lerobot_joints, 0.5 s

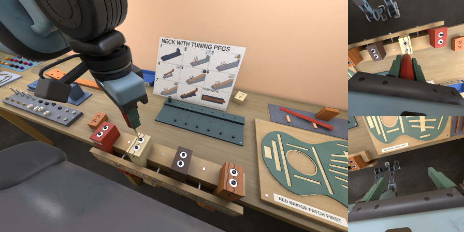R joints 40 115 23 126 132 -102 43, 291 -365 302, 0 0 -100, 0 -100 0, 110. L joints 142 49 -85 131 118 -97 58, 336 188 222, 0 1 -100, 45 89 1, 26. Torso joints 403. Base. Head 20 48. Camera 189 27 447, 63 23 -74, 34 -94 0
{"right_j1.pos": 39.9, "right_j2.pos": 114.7, "right_j3.pos": 22.8, "right_j4.pos": 125.8, "right_j5.pos": 131.7, "right_j6.pos": -101.9, "right_j7.pos": 42.6, "right_grip.pos": 100, "left_j1.pos": 142.3, "left_j2.pos": 49.5, "left_j3.pos": -85.3, "left_j4.pos": 131.2, "left_j5.pos": 118.4, "left_j6.pos": -97.3, "left_j7.pos": 57.6, "left_grip.pos": 24, "t1.pos": 403.5, "forward.pos": 0.0, "left.pos": 0.0, "turn_left.pos": 0.0, "pan.pos": 20.0, "tilt.pos": 48.1}

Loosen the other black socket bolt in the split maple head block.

{"right_j1.pos": 39.7, "right_j2.pos": 114.7, "right_j3.pos": 22.7, "right_j4.pos": 125.9, "right_j5.pos": 131.6, "right_j6.pos": -101.8, "right_j7.pos": 42.6, "right_grip.pos": 100, "left_j1.pos": 136.5, "left_j2.pos": 48.7, "left_j3.pos": -78.7, "left_j4.pos": 131.7, "left_j5.pos": 117.6, "left_j6.pos": -100.8, "left_j7.pos": 12.3, "left_grip.pos": 0, "t1.pos": 404.5, "forward.pos": -0.2, "left.pos": 0.2, "turn_left.pos": 0.0, "pan.pos": 20.0, "tilt.pos": 48.1}
